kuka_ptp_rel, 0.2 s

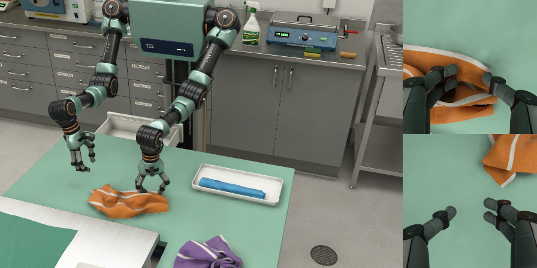R joints 36 -3 70 13 -108 6, 586 -154 920, -5 26 -96, 100 0 -5, 40, tips 0 -29 146, 12 28 146, -12 28 147. L joints 40 -14 54 -10 -94 -56, 613 108 871, 1 -1 -100, -43 90 -2, 35, tips 0 27 146, 12 -26 146, -12 -26 147. Torso joints 780. Base. Camera 1689 589 1884, -81 -23 -55, -28 96 1

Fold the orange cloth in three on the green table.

R: GRIP(40.4)
L: PTP_REL {A1 -0.14, A2 -0.01, A3 -0.15, A4 -0.03, A5 0.28, A6 0.03}
L: GRIP(35.6)
